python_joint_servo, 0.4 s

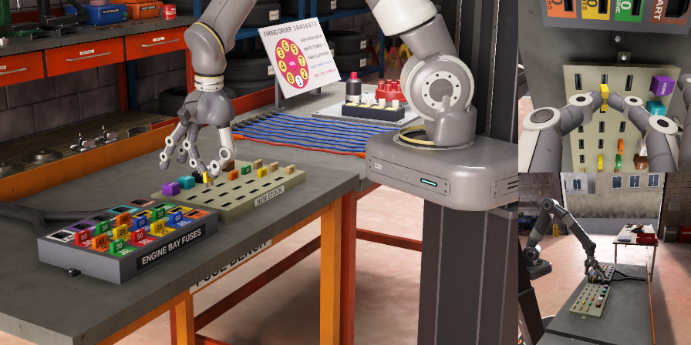R joints 39 24 -24 118 4 43 -16, 299 -419 79, 2 -6 -100, 37 -93 6, 4, tips 0 -14 175, 30 98 175, 0 13 178, -30 95 176. Torso joints 773. Base. Camera 1146 989 563, -55 -79 -29, -82 58 -2
arm.servo_j([0.679, 0.426, -0.421, 2.058, 0.066, 0.751, -0.272])
arm.gripper.move(0.004)
arm.move_thumb(0.000, -0.014, 0.175)
arm.move_index(0.030, 0.098, 0.175)
arm.move_middle(0.000, 0.013, 0.178)
arm.move_ring(-0.030, 0.095, 0.176)
torso.move(0.773)
base.move(0.000, 0.000, 0.000)

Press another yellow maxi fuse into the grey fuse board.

arm.servo_j([0.528, 0.517, -0.400, 1.909, 0.051, 0.825, -0.100])
arm.gripper.move(0.000)
arm.move_thumb(0.000, -0.003, 0.171)
arm.move_index(0.030, 0.095, 0.176)
arm.move_middle(0.000, -0.004, 0.170)
arm.move_ring(-0.030, 0.094, 0.176)
